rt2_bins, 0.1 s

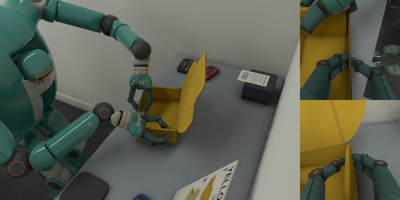R 621 -95 47, 87 13 -48, 4 -98 -19, 16, tips 0 -19 143, 12 13 143, -12 16 143. L 499 15 44, -1 -47 -88, -100 3 -1, 0, tips 0 6 143, 12 -9 145, -12 -8 145. Base. Camera 741 -689 759, -20 72 -67, 98 20 -8

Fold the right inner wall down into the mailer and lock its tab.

0 126 128 127 122 139 128 221 128 128 128 128 128 128 128 128 128 128 128 128 128 128 128 255 128 128 128 128 128 128 128 128 128 128 128 128
